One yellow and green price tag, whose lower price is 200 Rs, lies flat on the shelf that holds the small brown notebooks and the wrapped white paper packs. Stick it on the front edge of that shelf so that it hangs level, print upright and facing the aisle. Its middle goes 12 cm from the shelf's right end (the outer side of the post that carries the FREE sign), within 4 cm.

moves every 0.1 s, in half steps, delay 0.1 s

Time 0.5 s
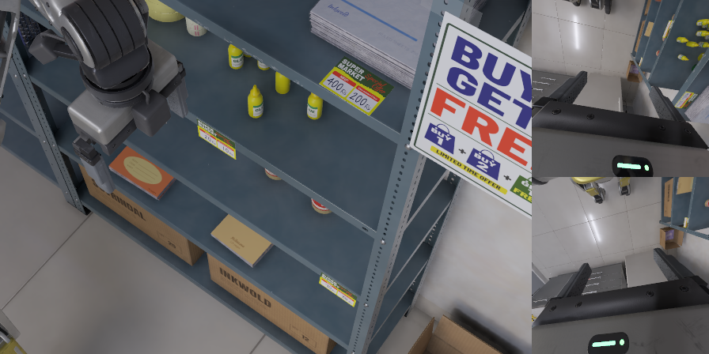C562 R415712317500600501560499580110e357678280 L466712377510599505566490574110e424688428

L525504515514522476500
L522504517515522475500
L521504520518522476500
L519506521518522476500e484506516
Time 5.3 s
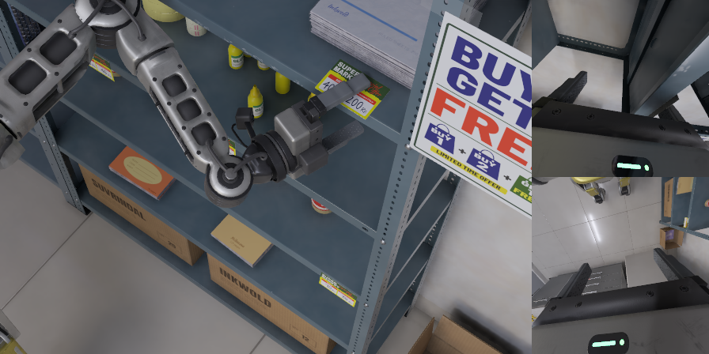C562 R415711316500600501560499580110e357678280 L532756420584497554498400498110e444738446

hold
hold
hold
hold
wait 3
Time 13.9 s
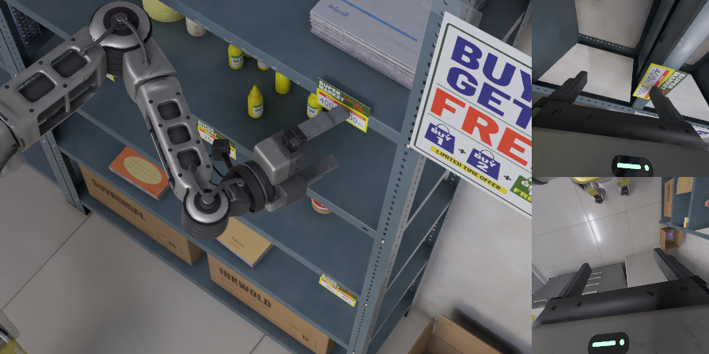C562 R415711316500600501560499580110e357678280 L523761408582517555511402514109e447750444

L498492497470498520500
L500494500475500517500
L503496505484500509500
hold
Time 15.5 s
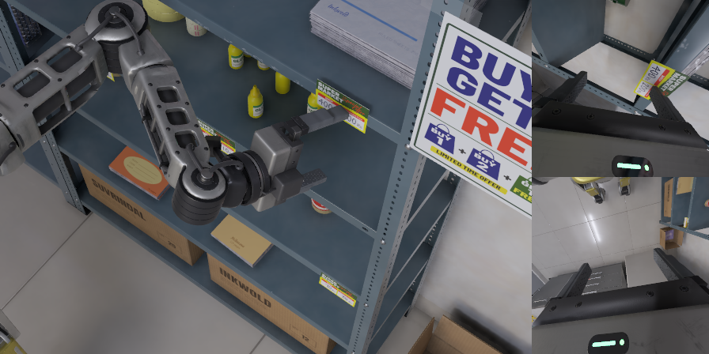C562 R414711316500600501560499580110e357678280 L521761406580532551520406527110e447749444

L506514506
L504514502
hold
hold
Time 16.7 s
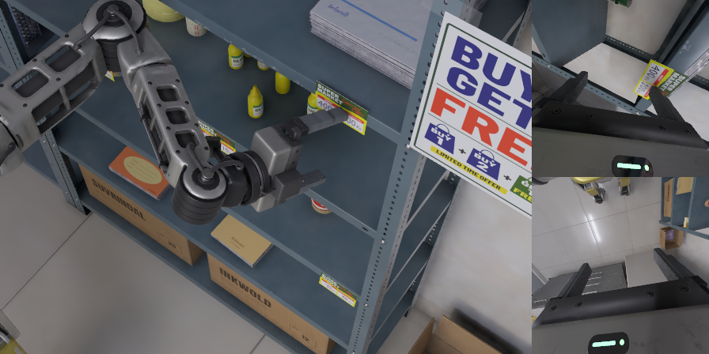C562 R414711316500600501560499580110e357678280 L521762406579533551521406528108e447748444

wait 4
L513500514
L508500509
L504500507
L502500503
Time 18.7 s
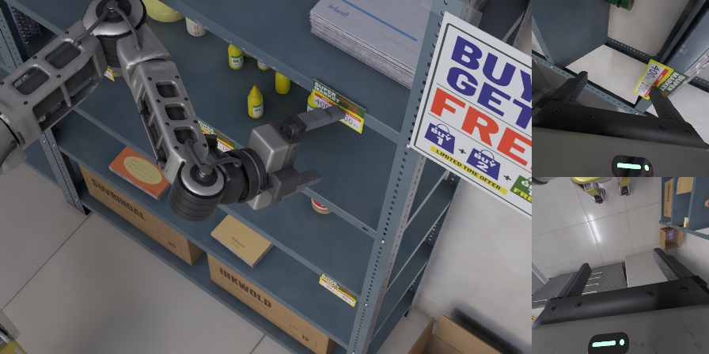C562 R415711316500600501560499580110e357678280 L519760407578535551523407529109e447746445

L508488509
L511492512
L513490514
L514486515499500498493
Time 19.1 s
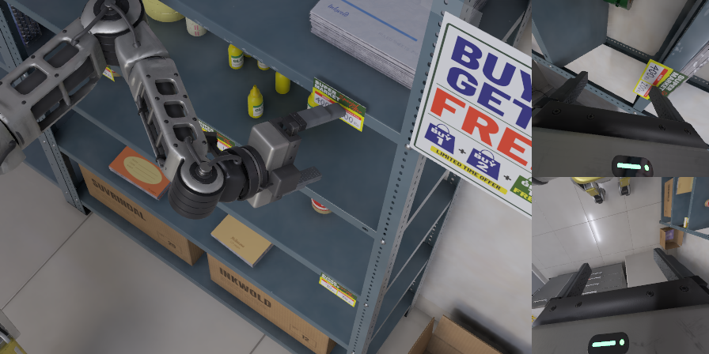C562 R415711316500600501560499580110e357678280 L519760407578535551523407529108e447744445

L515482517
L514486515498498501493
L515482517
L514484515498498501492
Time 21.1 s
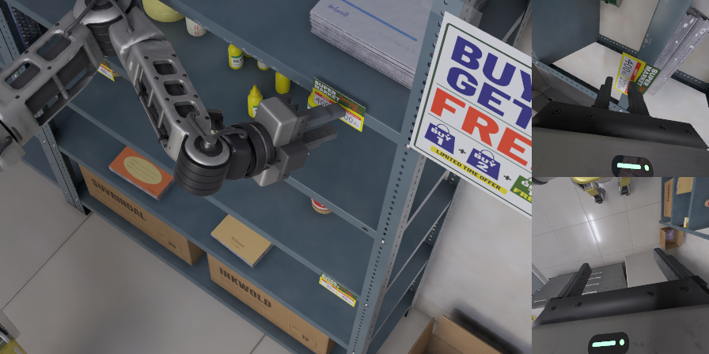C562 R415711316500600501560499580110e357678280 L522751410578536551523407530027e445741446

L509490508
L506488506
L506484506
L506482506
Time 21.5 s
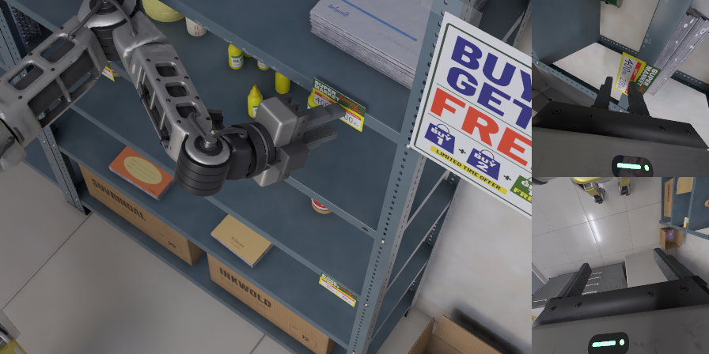C562 R415711316500600501560499580110e357678280 L522750410578536551523408530028e446743445

L506484506
hold
hold
hold
L508498509508500493504
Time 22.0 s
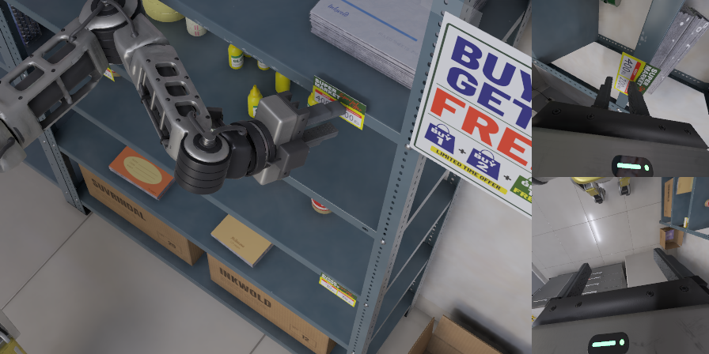C562 R415711316500600501560499580110e357678280 L522750410578536551523407530028e447744445

L513504514518500487500
L515504517524500481500
L515502517527500479500
L516502519531500477500
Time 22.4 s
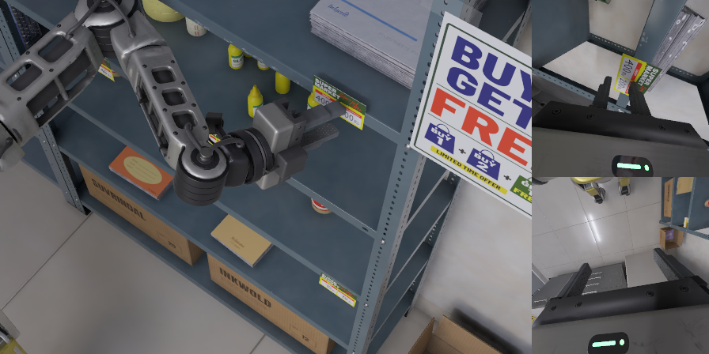C562 R415711316500600501560499580110e357678280 L522750410581521554513402517031e446740445

L516502519531498477500
L515500517529498478500
L515500517527498479500
L514500515529500478500
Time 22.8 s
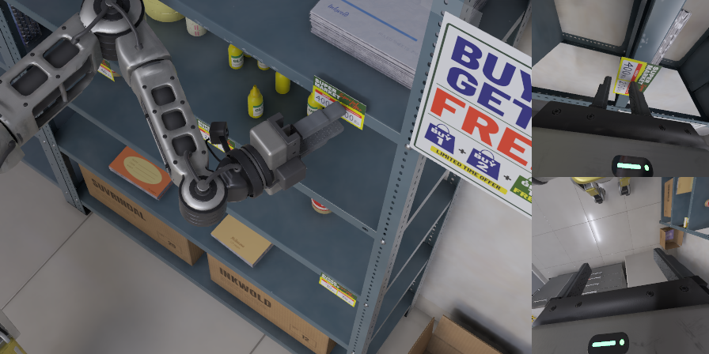C562 R415711316500600501560499580110e357678280 L523751412583494556496400495032e446744445

L514498515529500478500
L514498515529498478500
L514496515527498479497
L511494515523498484500
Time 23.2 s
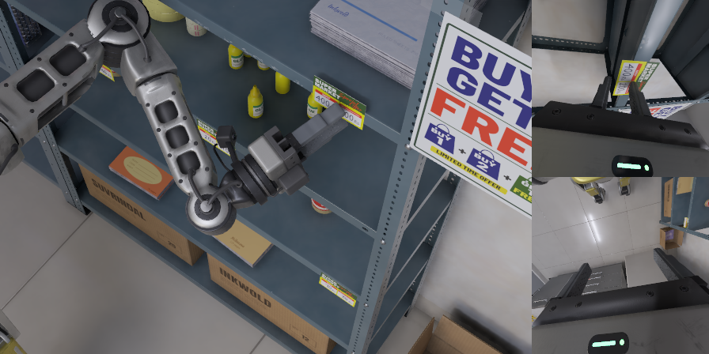C562 R415711316500600501560499580110e357678280 L524751413579467552479406473032e447749445

L510494513518498487494
L509496511509498492500
hold
hold
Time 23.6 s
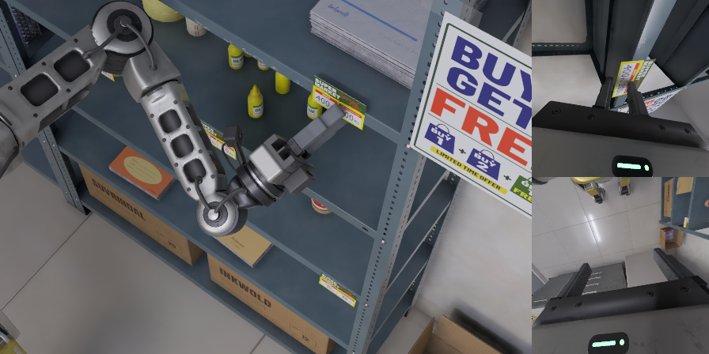C562 R415711316500600501560499580110e357678280 L524750413576454547471412462026e446751445

hold
L505500509
L502500503
L498498501
L496498498
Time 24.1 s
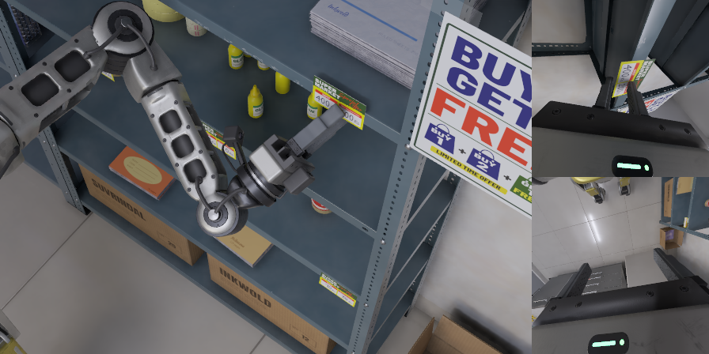C562 R415712316500600501560499580110e357678280 L524750413576455547471412462025e446751445

L496498498
hold
hold
hold
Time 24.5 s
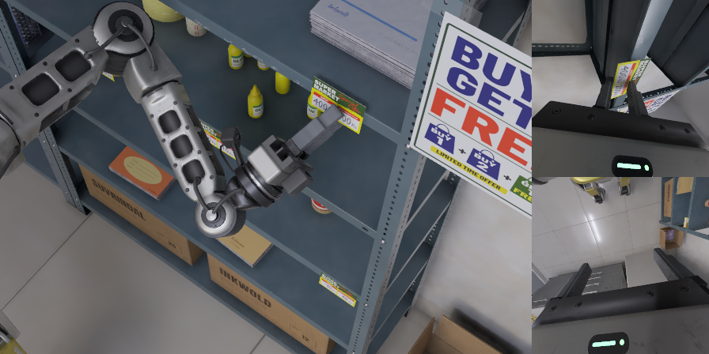C562 R415712316500600501560499580110e357678280 L523750412576455548472412462025e447751445

hold
hold
L500500500496500505500
L500498500491500508504
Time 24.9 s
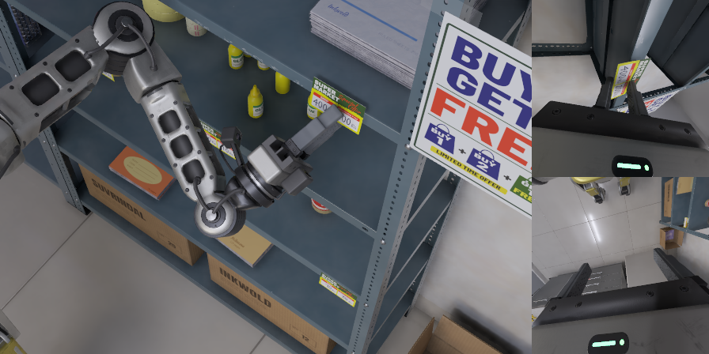C562 R415712317500600501560499580110e357678280 L523750412576457548473411463025e447751445

L500496500490500506500
L500498500491500508505
L500500500489500509500
L500500500489500509504
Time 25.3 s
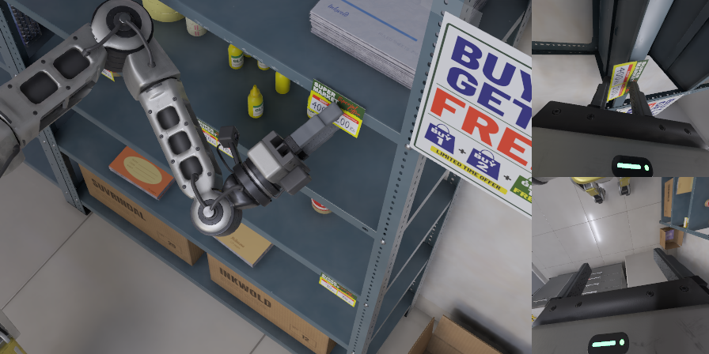C562 R415711317500600501560499580110e357678280 L523750412579466551479407471034e447748445

L501498502491500505500
L501498502495500503504
hold
hold
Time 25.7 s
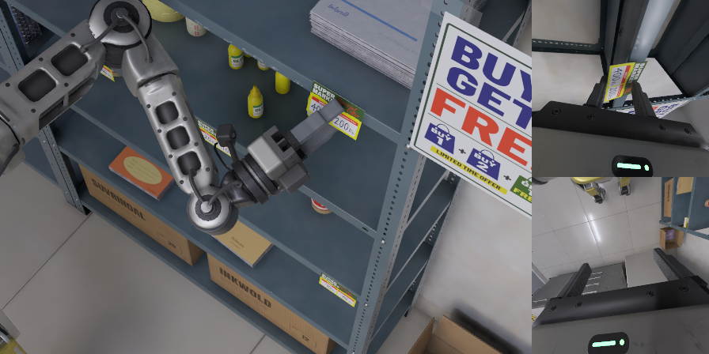C562 R415711316500600501560499580110e357678280 L523749413579470553481405475042e447747445

hold
hold
hold
hold
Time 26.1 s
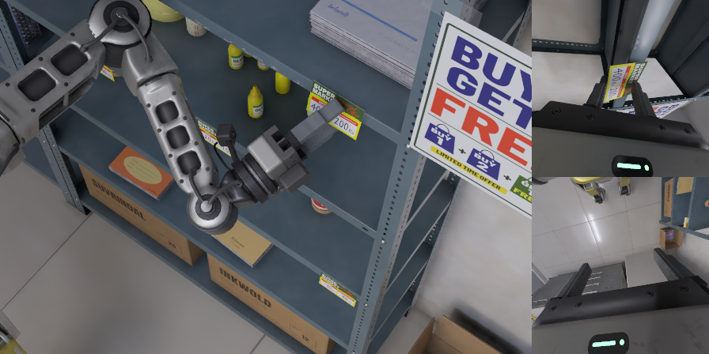C562 R415711317500600501560499580110e357678280 L523749413579470553481405475042e447747445

L501502502
L505502504
L505504504
L505506504498500501503
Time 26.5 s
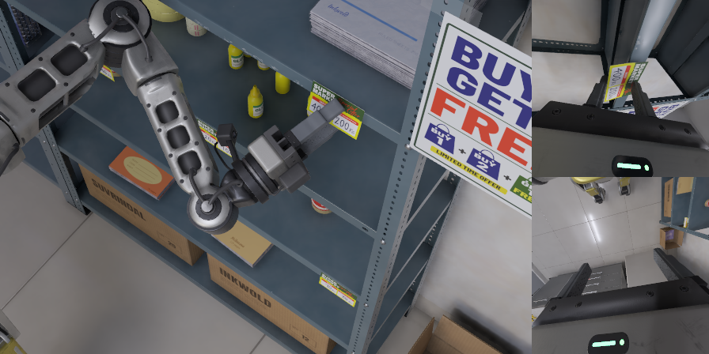C562 R415711316500600501560499580110e357678280 L524749413579470553481405475042e447747445

L505508504
L503508505498500501504
hold
L503504505
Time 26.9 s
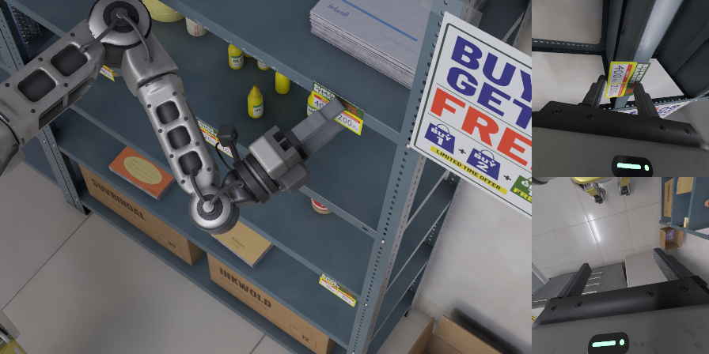C562 R415711316500600501560499580110e357678280 L524750413580470553481405475050e447747445

L507504508
L509502511
L511502515
L512502516
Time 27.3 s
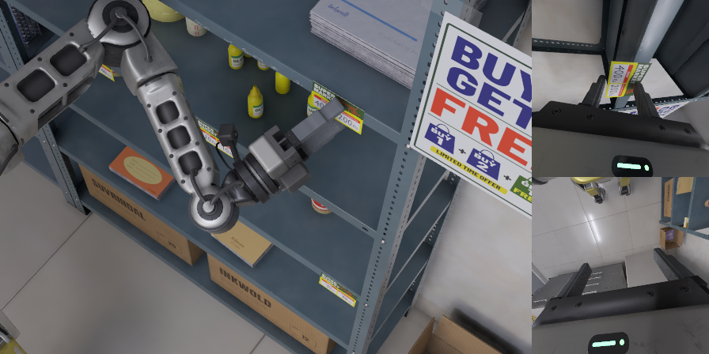C562 R415711316500600501560499580110e357678280 L524750413580470552481405475050e446746445

L513502518
hold
hold
hold
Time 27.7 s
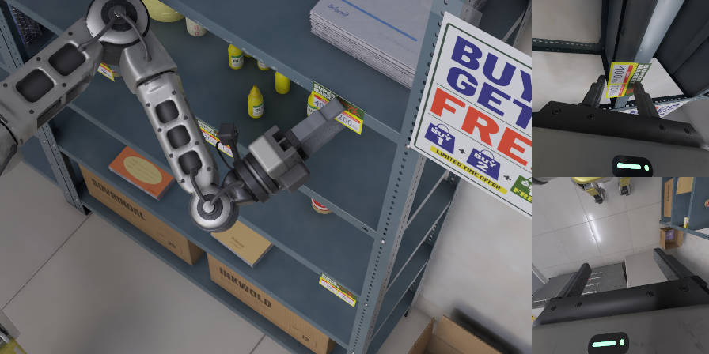C562 R415711316500600501560499580110e357678280 L524750413580469552480405474050e446745445

hold
hold
L510502513
L505500509
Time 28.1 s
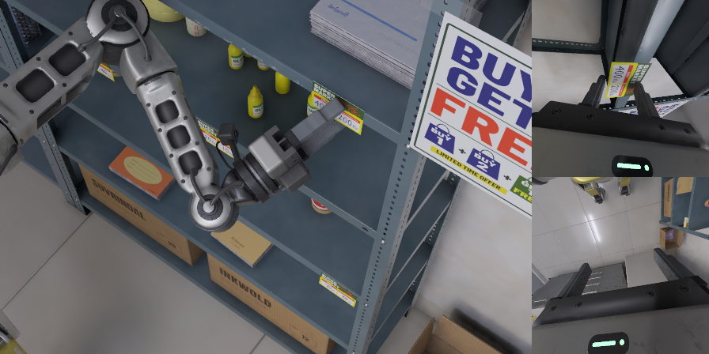C562 R415711316500600501560499580110e357678280 L524750413580469552480405474050e446746445

L503500505
L500500504
L497500506
L494498510
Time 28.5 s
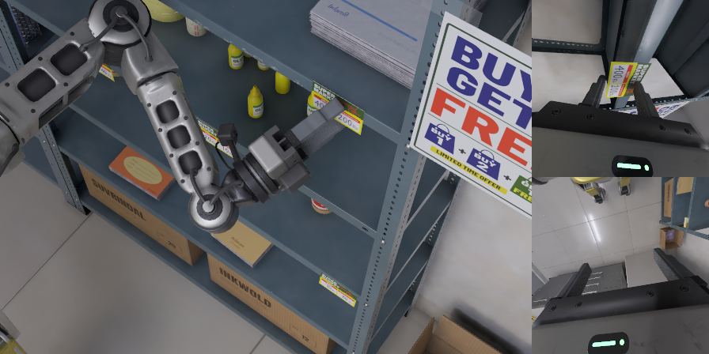C562 R415712316500600501560499580110e357678280 L523750414580470552481405475050e446745445

L496498509
L498500508
hold
hold
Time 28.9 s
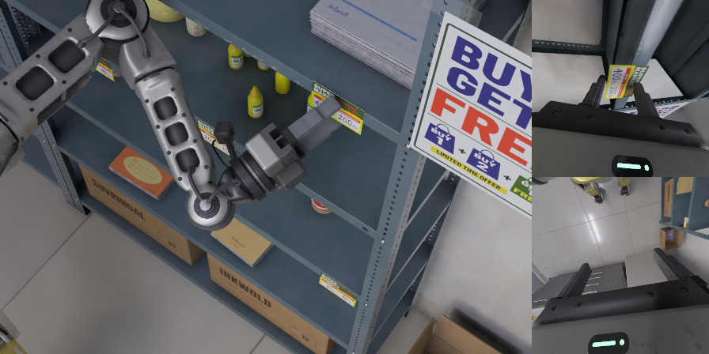C562 R415711316500600501560499580110e357678280 L523750414580471552481405475050e446743445

L500500500
L499500498
L499498498500500500500
hold
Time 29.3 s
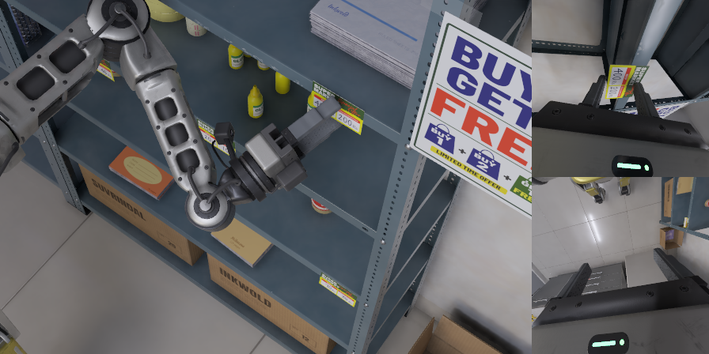C562 R415711317500600501560499580110e357678280 L523750414580471553481405475050e446744445

L499500498
hold
L500502500500500500540
L496506498500500500540
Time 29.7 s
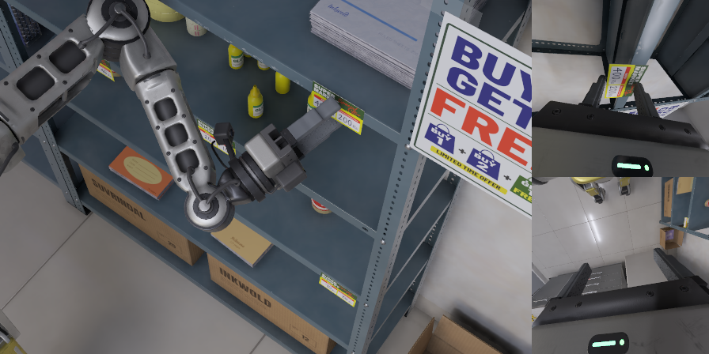C562 R415711316500600501560499580110e357678280 L523750414580471553481405475085e446744445

L492512491500500500539
L487518478
L482522464
L473520446
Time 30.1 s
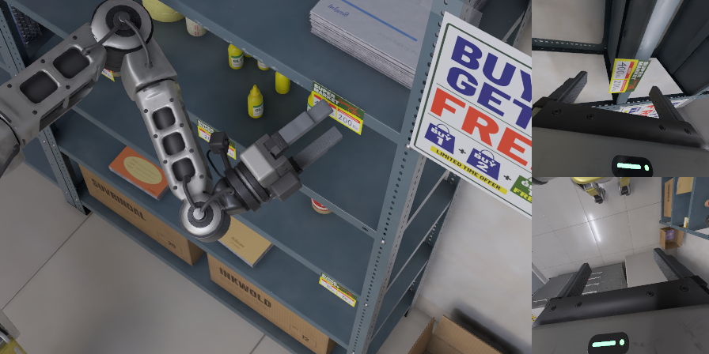C562 R415711317500600501560499580110e357678280 L520754409580471553482405475109e447754444

L465518432
L462512423e509608448
L462508423e503606438
L470504436e498588441
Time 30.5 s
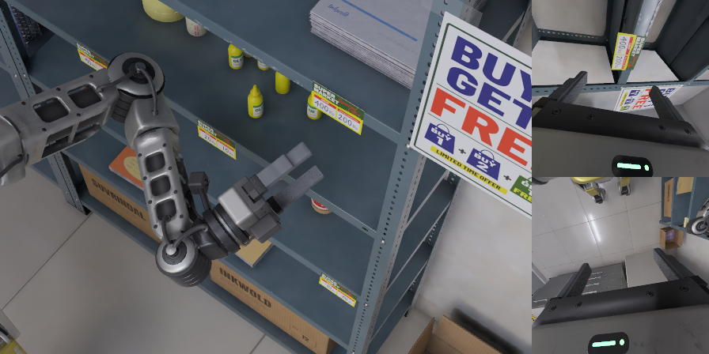C562 R415711316500600501560499580110e357678280 L512757393580471553482405475109e448777434

L478500457e495560456
L488500479e496530477
hold
hold
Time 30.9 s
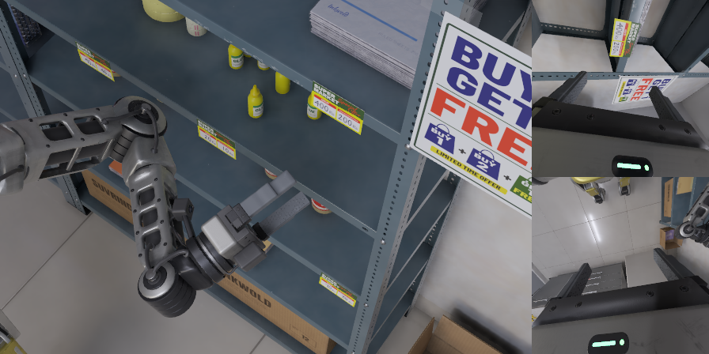C562 R415711317500600501560499580110e357678280 L509757388580471553482405475109e447785427

hold
L502500499
hold
L500500500
hold
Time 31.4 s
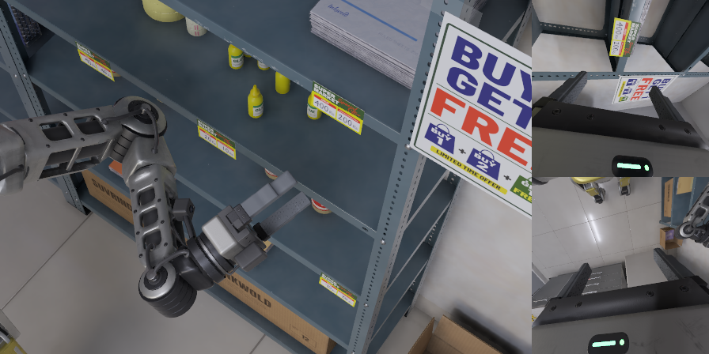C562 R415711316500600501560499580110e357678280 L509757388580471553481405475109e447785427

hold
hold
hold
hold
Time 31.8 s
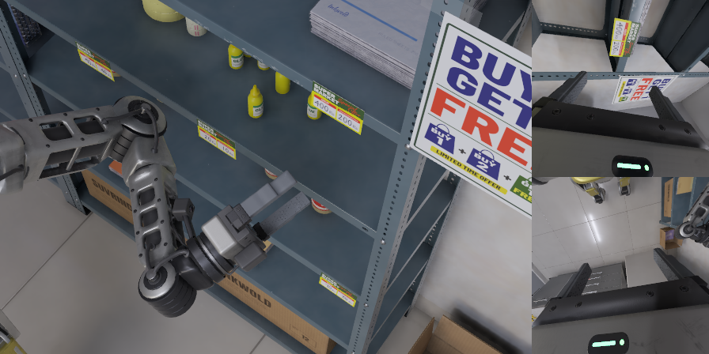C562 R415711316500600501560499580110e357678280 L509757388580471553481405475109e447785427

hold
hold
hold
hold
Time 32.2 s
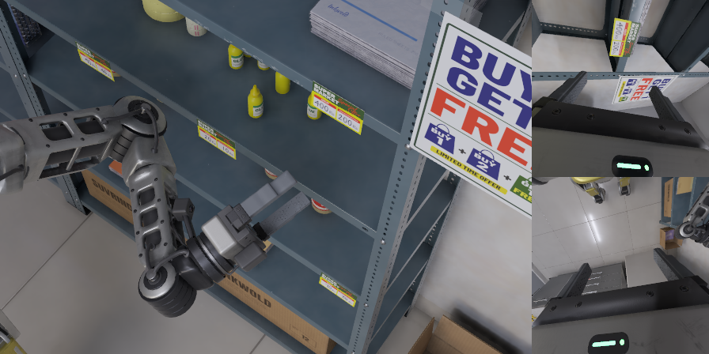C562 R415711316500600501560499580110e357678280 L509757388580471553481405475109e447785427

done
